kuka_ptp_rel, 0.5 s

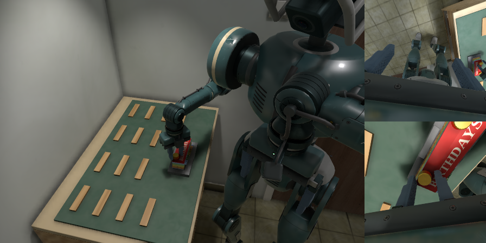R joints -41 24 18 134 31 -96 111, 179 -346 84, 0 1 -100, -96 29 1, 35. L joints 110 35 -83 118 114 -99 86, 338 98 438, 0 0 -100, 0 -100 0, 110. Torso joints 486. Base. Camera 678 199 862, -54 -55 -64, -70 71 -2

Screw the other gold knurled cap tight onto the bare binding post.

R: PTP_REL {A1 -7.11, A2 21.18, A3 -5.36, A4 -0.28, A5 8.98, A6 13.41, A7 -43.45}
L: PTP_REL {A1 -0.05, A2 0.03, A3 -0.04, A4 0.06, A5 -0.06, A6 0.05, A7 0.00}
